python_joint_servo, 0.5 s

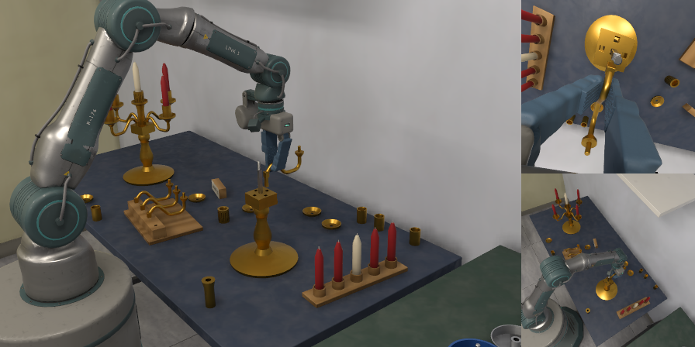R joints 4 27 93 0 60 -2, 592 -44 251, -1 -1 -100, 4 100 -1, 9. Torso joints 125. Base. Camera -338 -1149 841, 58 72 -39, 77 -64 -5
arm.servo_j([0.076, 0.470, 1.627, -0.007, 1.053, -0.032])
arm.gripper.move(0.009)
torso.move(0.125)
base.move(0.000, 0.000, 0.000)

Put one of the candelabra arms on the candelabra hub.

arm.servo_j([0.080, 0.474, 1.644, 0.003, 1.025, -0.049])
arm.gripper.move(0.000)
